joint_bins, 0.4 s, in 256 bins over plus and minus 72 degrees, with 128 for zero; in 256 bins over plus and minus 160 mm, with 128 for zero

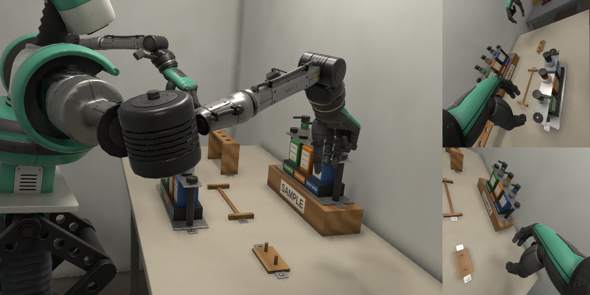R joints 98 84 -77 101 97 -66 -9, 509 -386 1038, 0 -1 -100, 91 42 0, 45, tips 15 17 125, 24 77 126, 6 77 126, -9 40 66, -21 39 59. L joints 127 70 -106 126 106 -56 -3, 417 139 1036, 0 -1 -100, -54 84 0, 45, tips 15 -17 125, 24 -77 126, 7 -77 126, -9 -39 65, -22 -39 58. Torso joints 232. Base. Camera -92 -1017 1293, 48 84 -27, 88 -48 6

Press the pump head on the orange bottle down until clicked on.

128 128 128 128 128 128 128 121 128 128 128 128 128 128 128 128 128 128 128 128 128 128 128 131 145 125 115 125 119 121 120 128 128 128 128 128 128 128 128 128 128 128 129 128 128 128 127 128 128 128
